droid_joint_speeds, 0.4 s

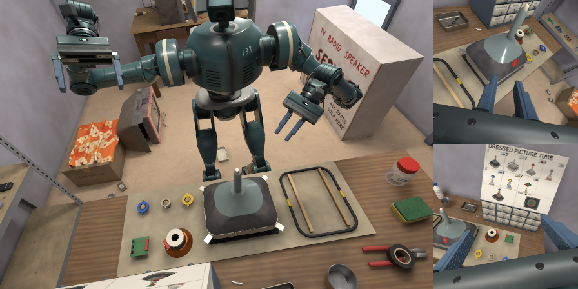R joints 37 86 28 125 -85 90 9, 356 -364 481, 88 13 -45, 30 -90 31, 110. L joints 39 46 -19 135 -102 79 18, 404 111 245, 41 -69 -60, -76 -62 19, 27. Torso joints 316. Base. Camera 841 -110 760, -65 2 -76, 14 99 -9

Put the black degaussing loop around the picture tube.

[0.00, 0.01, 0.00, 0.00, 0.00, 0.00, 0.00, 0.00, -0.03, -0.15, -0.41, 0.03, -0.93, 0.21, 0.62, 0.81, -0.001, 0.000, 0.000, 0.000]
